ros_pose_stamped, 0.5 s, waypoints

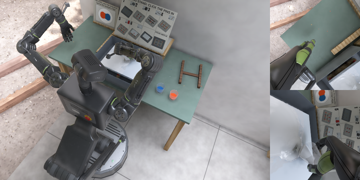R 474 -35 947, 32 -43 -85, 79 61 -1, 46, tips 15 15 124, 24 76 125, 6 77 125, -10 43 56, -22 41 51. L 388 343 1012, 9 -78 -61, -15 -62 77, 28, tips 56 -103 74, 27 -143 97, 4 -150 106, -17 -145 98, -40 -123 85. Base. Camera -415 -460 2002, 51 21 -84, 46 -89 6
right_pose: {position: {x: 0.4738, y: -0.0349, z: 0.9473}, orientation: {x: 0.424, y: 0.863, z: -0.126, w: 0.245}}
right_gripper: {position: 0.0459}
right_thumb: {thumb_x: 0.0148, thumb_y: 0.0154, thumb_z: 0.1243}
right_index: {index_x: 0.0237, index_y: 0.0759, index_z: 0.1254}
right_middle: {middle_x: 0.0062, middle_y: 0.0767, middle_z: 0.1252}
right_ring: {ring_x: -0.0101, ring_y: 0.0431, ring_z: 0.0557}
right_little: {little_x: -0.0219, little_y: 0.0414, little_z: 0.0510}
left_pose: {position: {x: 0.3883, y: 0.3427, z: 1.0123}, orientation: {x: 0.897, y: -0.046, z: 0.073, w: 0.433}}
left_gripper: {position: 0.0283}
left_thumb: {thumb_x: 0.0556, thumb_y: -0.1035, thumb_z: 0.0745}
left_index: {index_x: 0.0269, index_y: -0.1433, index_z: 0.0971}
left_middle: {middle_x: 0.0043, middle_y: -0.1502, middle_z: 0.1062}
left_ring: {ring_x: -0.0175, ring_y: -0.1446, ring_z: 0.0978}
left_little: {little_x: -0.0396, little_y: -0.1228, little_z: 0.0849}
base: {forward: 0.0000, left: 0.0000, turn_left: 0.000}

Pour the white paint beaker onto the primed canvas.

right_pose: {position: {x: 0.4707, y: -0.0270, z: 0.9571}, orientation: {x: 0.377, y: 0.840, z: -0.164, w: 0.354}}
right_gripper: {position: 0.0311}
right_thumb: {thumb_x: 0.0159, thumb_y: 0.0335, thumb_z: 0.1213}
right_index: {index_x: 0.0224, index_y: 0.0668, index_z: 0.1242}
right_middle: {middle_x: 0.0063, middle_y: 0.0684, middle_z: 0.1231}
right_ring: {ring_x: -0.0102, ring_y: 0.0433, ring_z: 0.0556}
right_little: {little_x: -0.0215, little_y: 0.0414, little_z: 0.0509}
left_pose: {position: {x: 0.3886, y: 0.3426, z: 1.0120}, orientation: {x: 0.897, y: -0.046, z: 0.073, w: 0.433}}
left_gripper: {position: 0.0285}
left_thumb: {thumb_x: 0.0561, thumb_y: -0.1036, thumb_z: 0.0742}
left_index: {index_x: 0.0263, index_y: -0.1427, index_z: 0.0975}
left_middle: {middle_x: 0.0043, middle_y: -0.1533, middle_z: 0.1020}
left_ring: {ring_x: -0.0176, ring_y: -0.1442, ring_z: 0.0980}
left_little: {little_x: -0.0394, little_y: -0.1228, little_z: 0.0850}
